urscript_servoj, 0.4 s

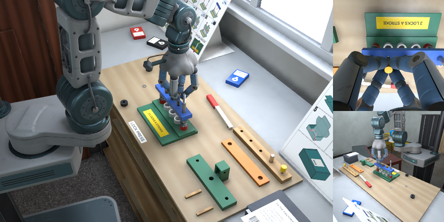R joints 23 -40 -1 124 0 57 -39, 492 21 149, 0 0 -100, 57 82 0, 11, tips 0 -15 157, 15 0 157, 0 15 157, -15 0 157. Torso joints 541. Base. Camera 217 -793 826, 21 72 -66, 96 -29 -2
servoj([0.3934, -0.6906, -0.0198, 2.1643, 0.0046, 0.9966, -0.6749])
rq_move(238)
set_thumb([0.000, -0.015, 0.157])
set_index([0.015, 0.000, 0.157])
set_middle([0.000, 0.015, 0.157])
set_ring([-0.015, 0.000, 0.157])
set_torso([0.541])
set_base([0.000, 0.000, 0.0000])

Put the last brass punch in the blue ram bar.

servoj([0.3923, -0.6898, 0.0022, 2.1803, 0.0046, 0.9589, -0.6745])
rq_move(255)
set_thumb([0.000, -0.007, 0.152])
set_index([0.001, 0.000, 0.150])
set_middle([0.000, -0.001, 0.149])
set_ring([-0.001, 0.000, 0.150])
set_base([0.000, 0.000, -0.0002])
